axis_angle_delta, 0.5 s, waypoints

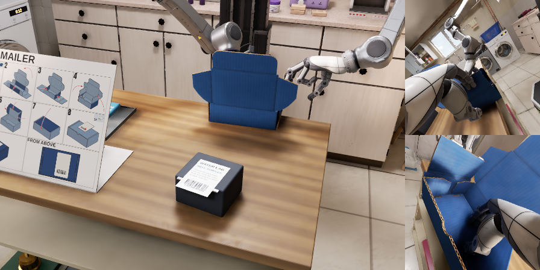R 518 117 819, 4 -5 -100, 83 55 1, 50, tips 13 18 134, 26 84 135, 7 84 135, -11 44 72. L 494 303 906, 2 -42 -91, -5 91 -42, 56, tips 13 -15 134, 26 -85 135, 7 -90 136, -11 -43 71. Base. Camera 1655 338 1410, -82 -24 -51, -29 96 1

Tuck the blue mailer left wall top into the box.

right position: -0.2 0.0 -1.1; rotation: -0.63 0.71 0.32 1.0; gripper: 5.6; thumb: 0.0 -0.2 0.0; index: 0.3 1.0 0.1; middle: 0.0 0.0 0.0; ring: 0.0 0.0 0.0
left position: 0.3 -4.7 -0.3; rotation: -1.00 -0.04 -0.01 1.9; gripper: 5.7; thumb: 0.0 0.0 0.0; index: 0.0 -0.1 0.0; middle: 0.0 0.0 0.1; ring: 0.0 0.0 0.0
base: 0.0 0.0 0.0
